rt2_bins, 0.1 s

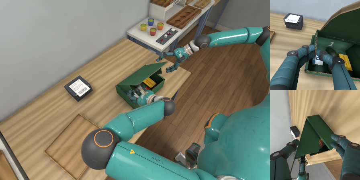R 559 -163 964, 46 58 -67, -53 -43 -73, 87, tips 0 -53 146, 12 51 147, -12 51 146. L 539 111 962, 86 2 -52, 10 -99 12, 0, tips 0 8 145, 12 -6 145, -12 -6 146. Base. Camera 240 357 1564, 42 -37 -83, -67 -74 -1

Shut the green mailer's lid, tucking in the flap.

0 129 139 127 128 128 128 79 128 128 128 128 128 128 128 128 128 128 128 128 128 128 128 255 128 128 128 128 128 128 128 128 128 128 128 128
